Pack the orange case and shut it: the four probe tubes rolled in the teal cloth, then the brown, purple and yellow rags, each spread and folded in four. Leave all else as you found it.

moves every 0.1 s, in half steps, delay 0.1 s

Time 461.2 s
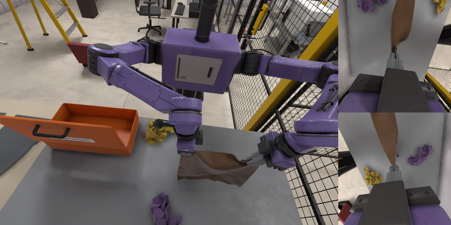C552 R524628306517598497486500401002e451577362 L576628298474597503514501599003e649579357

R499504497 L499504497501500498500
R496508494499500502500 L499508493
R496518485500500504500 L500518487500500496500
R496528480501500507500 L498528481500500496500
R497544483503500508500 L499544484501500494500e488516483
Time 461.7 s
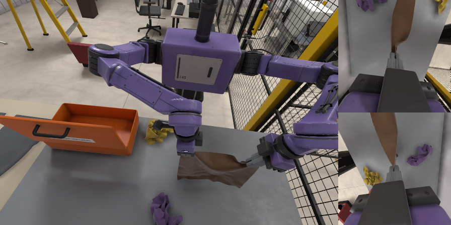C552 R524629305516599497486500401002e452577361 L576629297475597503514500599003e648579356

R498556490505500507500 L502558492503500493500
R501562507506500505500e506528487 L505562509505500494500
R501562525508500502500e498526490 L506560525509500495500
R503558539509500500500e488524497 L505556540508500497500
R504554546509500500500e487522498 L506554547508500497500
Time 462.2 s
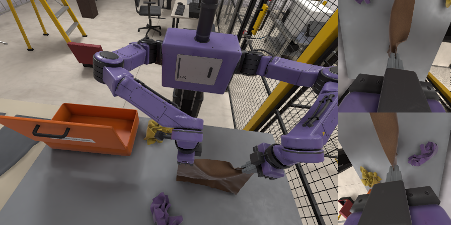C552 R524641304512599502486503401002e454582358 L577641297480598507514496599003e646583353

R507550550509500500500 L507552550509500500500
R507550550509500500500 L507550550509500500500
R507552550510500498500 L507550550509500500500
R507550550510500498500 L507550550510500498500
R507550550508500497500 L507550550508500497500
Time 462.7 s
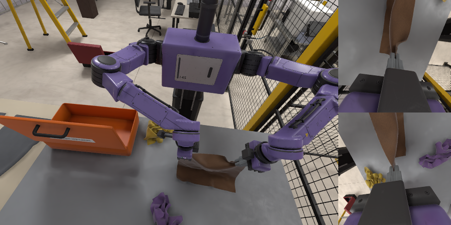C552 R525655316512599509486511402002e451587358 L578655309481597514514489598003e651588356

R507550550508500497500e489526499 L506550552507500499500
R507550550509500500500e489528499 L506548552507500499500
R507548550509500500500 L507548550509500500500
R509550551509500500500 L507548550510500498500
R507550550510500498500 L507550550510500498500e512524508
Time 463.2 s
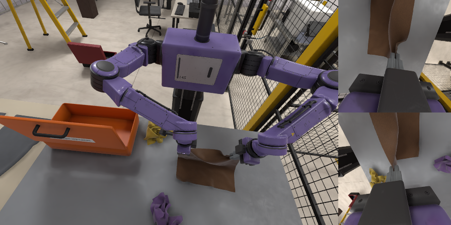C552 R527666327513598515486517402002e449592358 L580666320482596520513482598003e655592358

R506550552510500498500 L508550553510500498500
R506548552510500498500 L506548552510500498500
R508548553510498498500 L506548552510500498500
R508548553509498500500e502530496 L508548553509502495500
R508548553511500501500 L508548553511502496500
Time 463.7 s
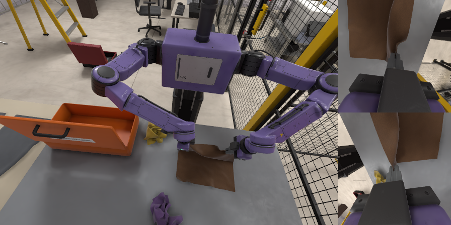C552 R529677339514596523487524404002e448598358 L582677332484595527513475596003e657596360

R508548553511500501500 L509546551511500496500
R506548552512500499500 L508548553510500498500e506524505
R506548552510500498500 L506546552508500497500
R508546553510500498500 L507548554508500497500
R507546554509500500500 L507546554511500496500
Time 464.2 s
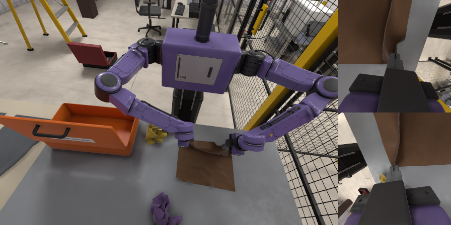C552 R531689351514594530487532406002e449604357 L583688344486593534513467594003e657600360

R507544554511500501500e507536499 L507544554511502496500
R507542554511498501500 L507542554512502495500
R507536550511498501500 L507534550510502494500
R506526543509498500500 L506526543507502495500
R505516531507500499500 L503516530504502495500
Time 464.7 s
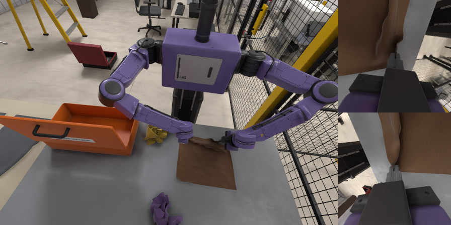C552 R532697361513592537487539409002e451610357 L585697355490590541512460591003e656603359

R504510520504500500500 L504510520504502497500
L502504510
R500502504502500501500
R499500502
hold
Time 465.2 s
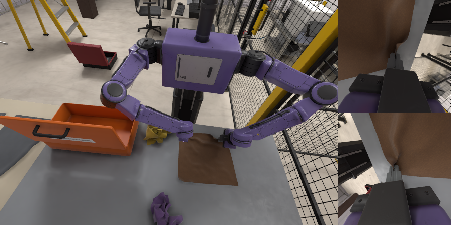C552 R533700366513590540487542410002e452612357 L585699359492590544513457590003e656604358

hold
L503500499
L504500500
L509500500
R497498501 L513500500
L518500500
L522500500
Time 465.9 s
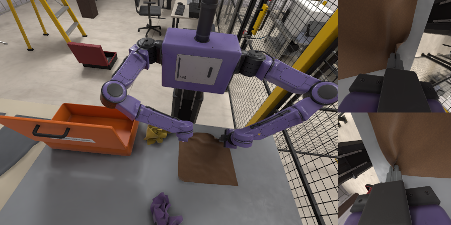C552 R533700366513590540487542410002e452612357 L587699359492590544513457590003e657604360

R497500501 L521500499
R497500501502498501500 L519500498e514504518
L513500500
R497498501500500500517 L509500500498500499516
L504500500
